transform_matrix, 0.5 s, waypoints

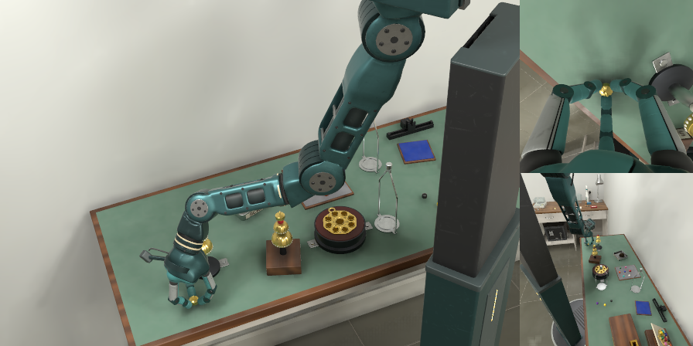R 406 277 839, 0 0 -100, -17 -99 0, 16, tips 0 -17 152, 13 8 153, -15 8 152. Base. Camera -452 1084 2179, 47 -60 -65, -82 -56 -8
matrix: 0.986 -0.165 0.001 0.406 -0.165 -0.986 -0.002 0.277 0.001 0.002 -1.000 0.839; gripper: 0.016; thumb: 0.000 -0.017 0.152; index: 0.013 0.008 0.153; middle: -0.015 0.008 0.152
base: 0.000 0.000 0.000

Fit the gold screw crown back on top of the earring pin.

matrix: 0.996 0.094 -0.001 0.415 0.094 -0.996 0.001 0.257 -0.001 -0.001 -1.000 0.984; gripper: 0.002; thumb: 0.000 -0.012 0.151; index: 0.006 0.004 0.149; middle: -0.008 0.005 0.149
